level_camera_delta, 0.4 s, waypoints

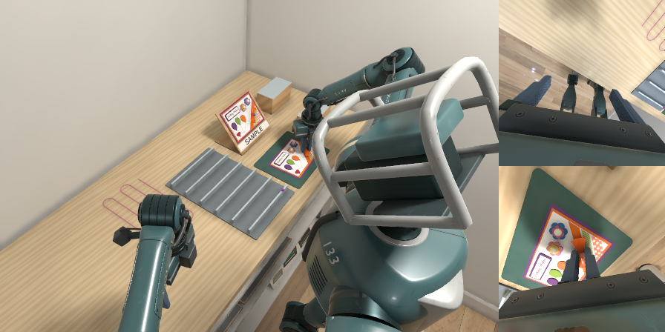R 227 900 982, 0 100 -2, 98 1 21, 12. L -132 691 363, 0 100 0, 29 0 96, 110. Base. Camera 920, 2 71 70, 100 -2 0

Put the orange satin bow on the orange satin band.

R500507500500499500515 L500500500 B500500500
